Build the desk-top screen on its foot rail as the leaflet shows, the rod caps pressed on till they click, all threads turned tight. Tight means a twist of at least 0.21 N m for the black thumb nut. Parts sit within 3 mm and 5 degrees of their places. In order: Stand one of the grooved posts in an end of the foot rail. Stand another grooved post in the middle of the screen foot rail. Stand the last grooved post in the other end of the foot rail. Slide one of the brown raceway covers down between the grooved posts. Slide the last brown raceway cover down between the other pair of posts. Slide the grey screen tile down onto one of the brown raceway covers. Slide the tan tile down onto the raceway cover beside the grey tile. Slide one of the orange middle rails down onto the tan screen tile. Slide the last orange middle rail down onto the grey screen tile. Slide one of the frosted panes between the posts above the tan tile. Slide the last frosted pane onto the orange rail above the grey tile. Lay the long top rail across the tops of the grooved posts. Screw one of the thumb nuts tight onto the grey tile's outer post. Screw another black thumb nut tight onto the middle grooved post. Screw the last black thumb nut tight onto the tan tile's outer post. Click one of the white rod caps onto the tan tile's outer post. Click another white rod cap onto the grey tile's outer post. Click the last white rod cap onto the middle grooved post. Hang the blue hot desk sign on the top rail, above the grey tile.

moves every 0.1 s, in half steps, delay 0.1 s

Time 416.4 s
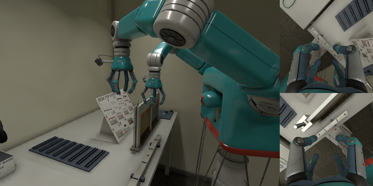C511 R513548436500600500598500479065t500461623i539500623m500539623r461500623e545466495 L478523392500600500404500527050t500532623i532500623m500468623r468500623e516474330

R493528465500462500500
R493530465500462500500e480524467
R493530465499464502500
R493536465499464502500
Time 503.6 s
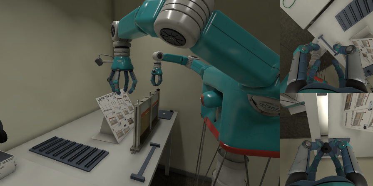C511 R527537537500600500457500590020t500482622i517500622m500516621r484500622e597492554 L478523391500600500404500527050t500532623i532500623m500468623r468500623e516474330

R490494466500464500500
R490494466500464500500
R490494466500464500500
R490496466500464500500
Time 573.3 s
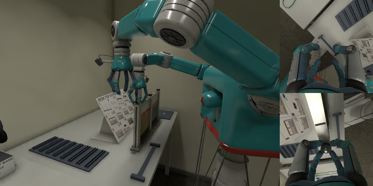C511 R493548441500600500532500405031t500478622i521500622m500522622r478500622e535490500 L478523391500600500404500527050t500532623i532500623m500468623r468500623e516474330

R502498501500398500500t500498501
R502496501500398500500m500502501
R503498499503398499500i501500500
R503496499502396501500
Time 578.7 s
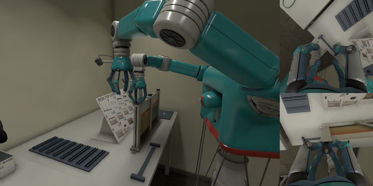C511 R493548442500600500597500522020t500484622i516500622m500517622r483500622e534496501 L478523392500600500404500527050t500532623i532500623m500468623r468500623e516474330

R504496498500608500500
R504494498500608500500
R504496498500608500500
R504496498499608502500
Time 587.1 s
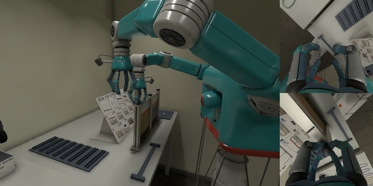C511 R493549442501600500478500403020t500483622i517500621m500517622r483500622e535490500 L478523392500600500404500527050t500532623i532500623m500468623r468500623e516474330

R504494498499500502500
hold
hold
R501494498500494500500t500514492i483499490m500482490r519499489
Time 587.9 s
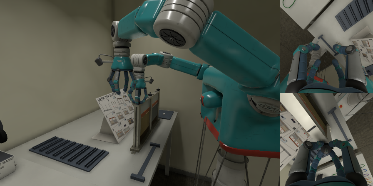C511 R493548441500600500491500400024t500481623i518500622m500518622r481500622e535490501 L478523392500600500404500527050t500532623i532500623m500468623r468500623e516474330

R503496499500410500500t500497500i504500500m500504500r497500500
R502498501500396500500t500494500i505500501m500505501r494500500
R500498500502394501500i505500501m500505501
R502498501502394501500i504500501m500504501
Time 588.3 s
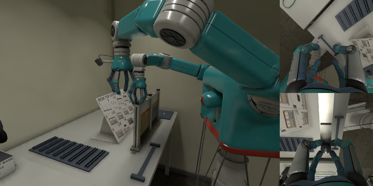C511 R493548441500600500552500415033t500476623i522500622m500522622r477500622e535492501 L478523391500600500404500527050t500532623i532500623m500468623r468500623e516474330

R502498501503396499500r498500501
R502496501500396500500
R503496499500394500500
R503498499500394500500m500501500
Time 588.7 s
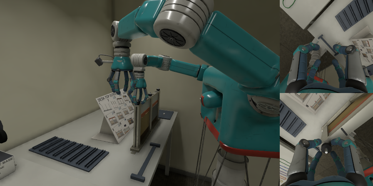C511 R493548442500600500597500477038t500474623i525500623m500525623r474500623e534495501 L478523391500600500404500527050t500532623i532500623m500468623r468500623e516474330

R501498498502394501500
R500496500502394501500
R502496501500394500500
R502498501500394500500
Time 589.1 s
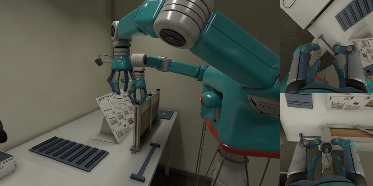C511 R493548441500600500584500555038t500474623i525500623m500526623r474500623e534497501 L478523391500600500404500527050t500532623i532500623m500468623r468500623e516474330

R502496501500394500500
R503496499500396500500
R503498499502396501500
R503498499502394501500
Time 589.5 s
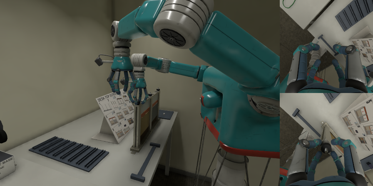C511 R493548442500600500519500598038t500474623i525500623m500526623r474500623e533499502 L478523391500600500404500527050t500532623i532500623m500468623r468500623e516474330

R502496501501394498500
R502496501501394498500
R500496500500394500500
R503498499500394500500
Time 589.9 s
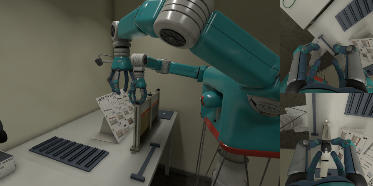C511 R493548442500600500442500582038t500474623i525500623m500526623r474500623e533501502 L478523391500600500404500527050t500532623i532500623m500468623r468500623e516474330

R503498499500394500500
R502498501500394500500
R500496500502396501500
R501496498502396501500
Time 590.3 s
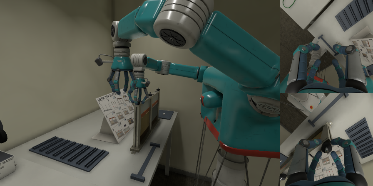C511 R493548442500600499401500515038t500474623i525500623m500526623r474500623e533503502 L478523391500600500404500527050t500532623i532500623m500468623r468500623e516474330

R503496499500394500500
R502498501500394500500
R502498501500402500500
R503496499500438500500
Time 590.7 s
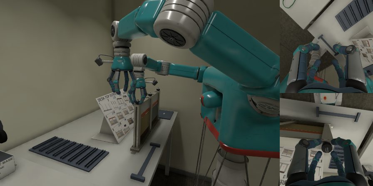C511 R493548442500600499420500440038t500474623i525500623m500526623r474500623e533504502 L478523392500600500404500527050t500532623i532500623m500468623r468500623e516474330

hold
hold
hold
R501498498500504500500t500505500i496500500m500495500r506500500
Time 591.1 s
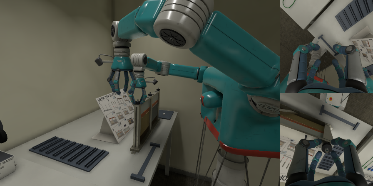C511 R493548442500600499432500427038t500474623i525500623m500526623r474500623e533504502 L478523391500600500404500527050t500532623i532500623m500468623r468500623e516474330

R501498498500508500500
R503498499500512500500t500505500i496500500r506500500
R502496501500518500500t500505500i496500500m500495500r506500499
R502496501500530500500t500505500i496500500m500495500
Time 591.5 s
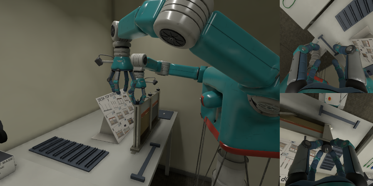C511 R493548442500600499427500432029t500479623i522500623m500522623r479500623e533504502 L478523391500600500404500527050t500532623i532500623m500468623r468500623e516474330

R503498499500546500500i496500500r503500500
R503498499500570500500t500503499i495500498m500495498r505500498
R503498499500590500500t500508496i487500494m500487494r513500494
R500498500500600500500t500512494i483500491m500483491r517500491
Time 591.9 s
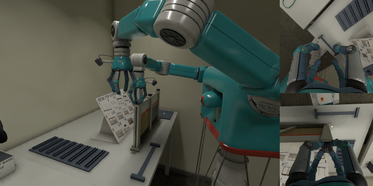C511 R493548442500600499405500469023t500482623i519500623m500519623r483500623e533503502 L478523391500600500404500527050t500532623i532500623m500468623r468500623e516474330

R500496500500604500500t500510494i485500492m500485492r515500492
R500496500499604502500t500511494i485500492m500485492r515500492
R500496500499602502500t500513493i482500490m500483490r518500490e502486501
R500496500500602500500t500516491i477500487m500478487r523500486
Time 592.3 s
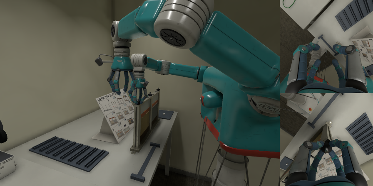C511 R493548442500600499410500545021t500483622i518500622m500517622r484500622e533503502 L478523391500600500404500527050t500532623i532500623m500468623r468500623e516474330

R500496500500604500500t500518489i475500485m500476485r525500484
R500496500499604502500
R500496500499604502500
R499494502500604500500
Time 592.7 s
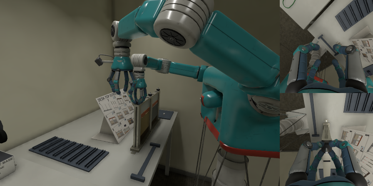C511 R494548442500600500468500595020t500483622i518500622m500517622r484500622e533500502 L478523391500600500404500527050t500532623i532500623m500468623r468500623e516474330

R499494502500604500500
R499496502501604503500
R499496502501604503500
R499496502500604500500
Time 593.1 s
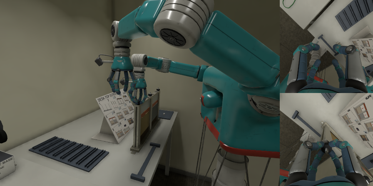C511 R494549441500600500544500590020t500483622i518500622m500517622r484500622e533499502 L478523391500600500404500527050t500532623i532500623m500468623r468500623e516474330

R499494502500604500500
R501494503499604502500
R501496503499604502500
R501496503500602500500
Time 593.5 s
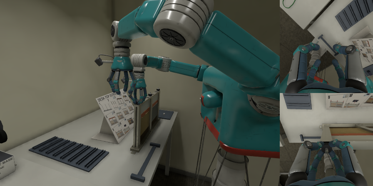C511 R493549441500600500595500532020t500484622i518500622m500517622r484500622e534497502 L478523391500600500404500527050t500532623i532500623m500468623r468500623e516474330

R501496503500602500500
R501496503500604500500
R501496503500604500500
R501496503500604500500
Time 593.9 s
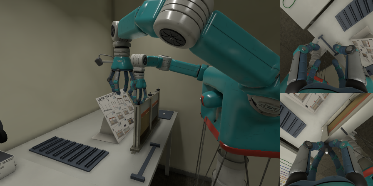C511 R493549441500600500590500456020t500484622i518500622m500517622r484500622e534495501 L478523391500600500404500527050t500532623i532500623m500468623r468500623e516474330

R502496504500604500500
R503496502502604501500
R503496502502604501500
R503496502500604500500e505480499
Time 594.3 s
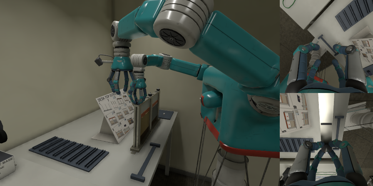C511 R493549442500600500533500405020t500484622i518500622m500517622r484500622e534493501 L478523391500600500404500527050t500532623i532500623m500468623r468500623e516474330

R503496499500474500500
hold
hold
hold
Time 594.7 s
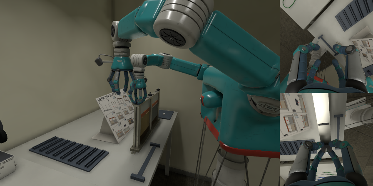C511 R493549442500600500534500406020t500484622i517500622m500517622r484500622e535492501 L478523392500600500404500527050t500532623i532500623m500468623r468500623e516474330

hold
R503496499500508500500
R503496499500518500500
R503496499500522500500
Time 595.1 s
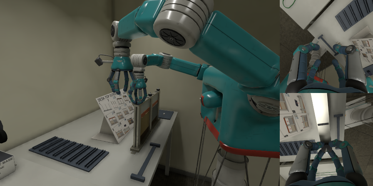C511 R493549442500600500529500404020t500484622i517500622m500517622r484500622e535492501 L478523391500600500404500527050t500532623i532500623m500468623r468500623e516474330

R503496499500522500500
R503496499500522500500t500514492i479499488m500479488r522499487
R503496499500522500500t500516491i477499486m500477486r524499485
Rt500517490i476499485m500476485r525499483
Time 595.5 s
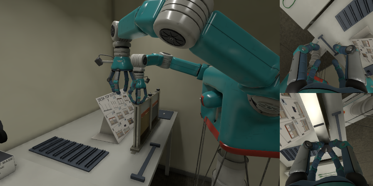C511 R493549442500600500513500401020t500483622i518500622m500517622r484500622e535491500 L478523392500600500404500527050t500532623i532500623m500468623r468500623e516474330

Ri475499485r526499483
Ri476499485r525499483
R503496499500504500500
hold
hold
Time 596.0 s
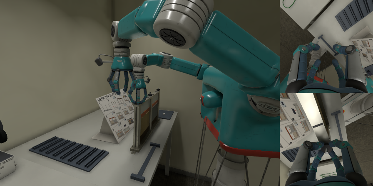C511 R493549442501600500510500400020t500483622i518500622m500517622r484500622e535491500 L478523392500600500404500527050t500532623i532500623m500468623r468500623e516474330

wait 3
Ri475499485m499476485r525499483
Ri475499485m499476485r525499483
Ri476499485m499476485r525499483
Ri476499485m499476485r525499483
Ri476499485m499476485r525499483
Rt500509496i487499494m500487494r514499493
Rt500499500i499500500m500499500r501500500
Rt500498500i501500500m500501500r499500500
Rt500498500i502500500m500502500r498500500
Rt500497499i503500499m500503499r497500499
Rm500503500
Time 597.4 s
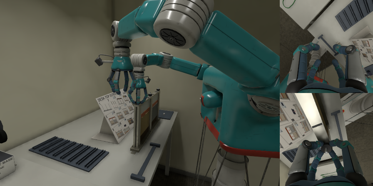C511 R493548441501600500509500400026t500480622i520500622m500519622r481500622e535491500 L478523391500600500404500527050t500532623i532500623m500468623r468500623e516474330

Rt500498500i502500500
R503496499t500498501i502500501m500503501r497500501
Rt500498501i502500501r497500501
Rt500498501i502500501m500502501r497500501
hold
Rm500501500
Rt500499500i501500500m500501500r499500500
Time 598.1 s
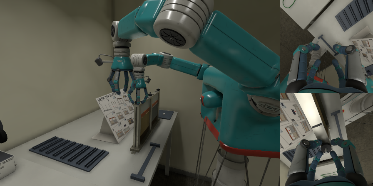C511 R493548441501600500508500400034t500476623i524500623m500524623r477500623e535491500 L478523391500600500404500527050t500532623i532500623m500468623r468500623e516474330

R502484501
R502462501
R498448515499498502500
R490448545502494501500
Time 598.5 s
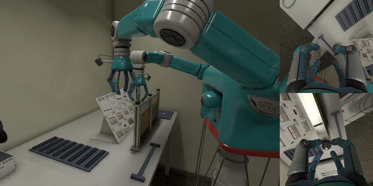C511 R493543442500600500509500400035t500475623i524500623m500524623r476500623e535489500 L478523391500600500404500527050t500532623i532500623m500468623r468500623e516474330

R481462572500490500500t500501500
R475486590500486500500
R474502599500486500500
R475506601500486500500
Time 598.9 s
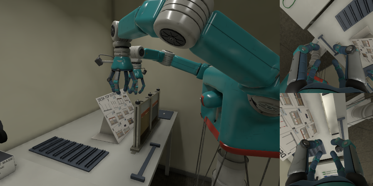C511 R488538459500600500517500401035t500476623i524500623m500524623r476500623e539487508 L478523392500600500404500527050t500532623i532500623m500468623r468500623e516474330

R479508602500484500500
R486508603502484501500
R493508603502484501500
R497508603500484500500
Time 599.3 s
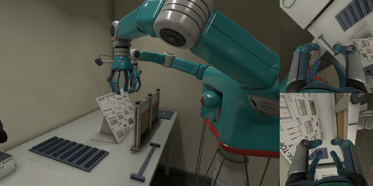C511 R484540481500600500528500404035t500476623i524500623m500524623r476500623e544490519 L478523391500600500404500527050t500532623i532500623m500468623r468500623e516474330

R502508603500482500500
R508508605500482500500
R514508601500482500500
R522508601502482501500
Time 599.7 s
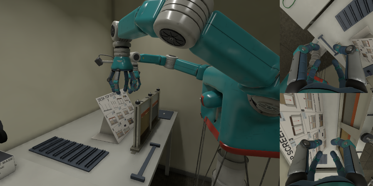C511 R485543507500600500543500410035t500476623i524500623m500524623r476500623e553494532 L478523392500600500404500527050t500532623i532500623m500468623r468500623e516474330

R527508600502482501500
R533508598500482500500
R541510596500482500500
R547510593500482500500
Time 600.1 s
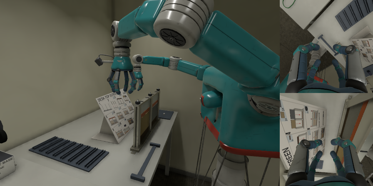C511 R491545527500600500553500415035t500476623i524500623m500524623r476500623e561495539 L478523391500600500404500527050t500532623i532500623m500468623r468500623e516474330

R555510588500482500500
R559508586500482500500
R565508583500482500500
R570510578500482500500
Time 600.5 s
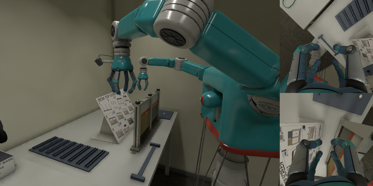C511 R503548546500600500565500424035t500476623i524500623m500524623r476500623e573496547 L478523392500600500404500527050t500532623i532500623m500468623r468500623e516474330

R575510574502482501500
R578510569502482501500
R578520565500484500500
R575538558500486500500
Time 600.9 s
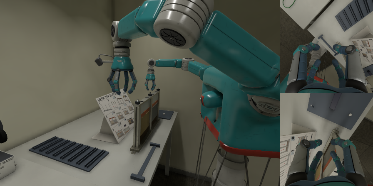C511 R519551562499600500574501433035t500476623i524500623m500524623r476500623e589496553 L478523391500600500404500527050t500532623i532500623m500468623r468500623e516474330

R568556547500488500500
R560572536500490500500
R557580529500490500500
R555584528500492500500
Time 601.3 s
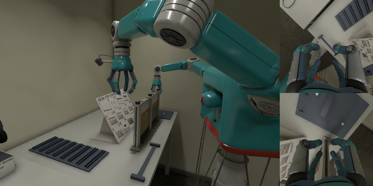C511 R534565572500600500580500440035t500476623i524500623m500524623r476500623e602496555 L478523391500600500404500527050t500532623i532500623m500468623r468500623e516474330

R554584527500492500500
R553584524500492500500
R551580523500492500500
R549574524500494500500
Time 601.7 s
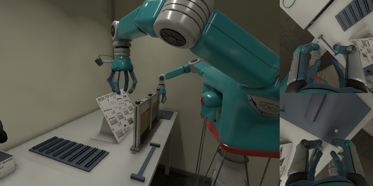C511 R545584578500600500584500445035t500476623i524500623m500524623r476500623e607499556 L478523391500600500404500527050t500532623i532500623m500468623r468500623e516474330

R539562521500494500500
R530546516
R524534510502496501500
R519524507
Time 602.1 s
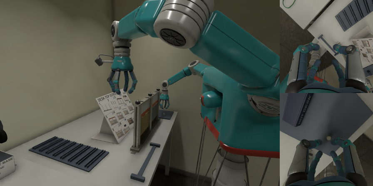C511 R553597582500600500586500449035t500476623i524500623m500524623r476500623e607502556 L478523392500600500404500527050t500532623i532500623m500468623r468500623e516474330

R513516505
hold
hold
hold
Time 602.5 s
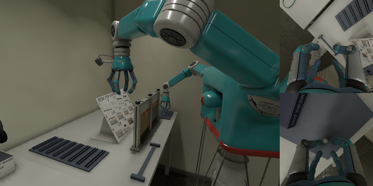C511 R555600583500600500586500450035t500476623i524500623m500524623r476500623e608504557 L478523391500600500404500527050t500532623i532500623m500468623r468500623e516474330

hold
Re494494499
R500498500
hold
hold
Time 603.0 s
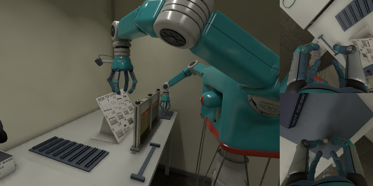C511 R555600583500600500586500449035t500476623i524500623m500524623r476500623e607503556 L478523391500600500404500527050t500532623i532500623m500468623r468500623e516474330

hold
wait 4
R499512497t500502499i497500499m500497499r502500499
R498528496t500509497i488500495m500487495r512500496
R498534496498498499500t500503499i496500499m500495499r503500499
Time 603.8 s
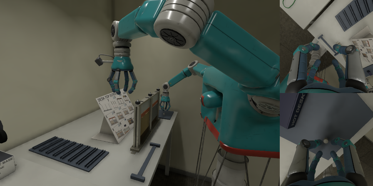C511 R555602583500600500586500449034t500477623i524500623m500524623r476500622e606503556 L478523391500600500404500527050t500532623i532500623m500468623r468500623e516474330

R499530497t500509497i487500495m500487495r513500495
R501524498t500496502i505500503m500505503r495500503
R500518500r495500503
R502512501
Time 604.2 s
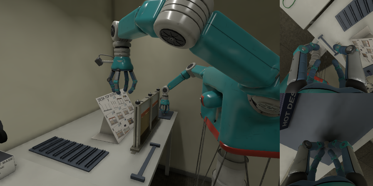C511 R555609582500600499587499450017t500484621i514500620m500514620r485500620e603508557 L478523391500600500404500527050t500532623i532500623m500468623r468500623e516474330

R501508498
R501504498m500502500
hold
hold
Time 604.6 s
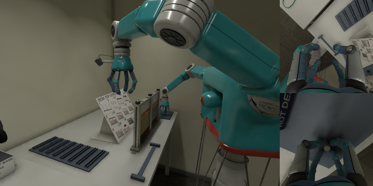C511 R555611582500600499587499450030t500478623i522500623m500521623r478500623e602509557 L478523391500600500404500527050t500532623i532500623m500468623r468500623e516474330

R502496501
Rt500504500i496500500m500496500r504500500
Rt500505500i495500500m500495500r505500500
Rt500505500i495500500m500495500r505500500
Rt500505500i495500500m500495500r505500500
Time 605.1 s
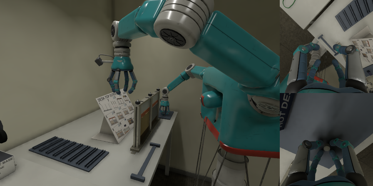C511 R555611582500600499587499450025t500481623i520500623m500520623r481500623e602509557 L478523391500600500404500527050t500532623i532500623m500468623r468500623e516474330

Rt500505500i495500500m500495500r505500500
Rt500502499i497500499m500497499r503500499
Rt500508496i487500494m500488494r513500494
Rt500504498i494500497m500494497r506500497
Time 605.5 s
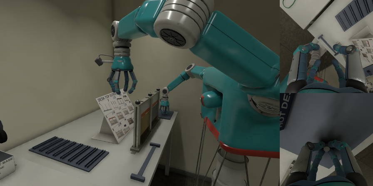C511 R555611582500600499587499450015t500486623i515500623m500515623r486500623e602509557 L478523391500600500404500527050t500532623i532500623m500468623r468500623e516474330

Rt500509496i486500493m500486493r513500493
Rt500515492i479500487m500479487r521500487
Rt500516490i477500485m500477485r523500485
Rt500515491i478500486
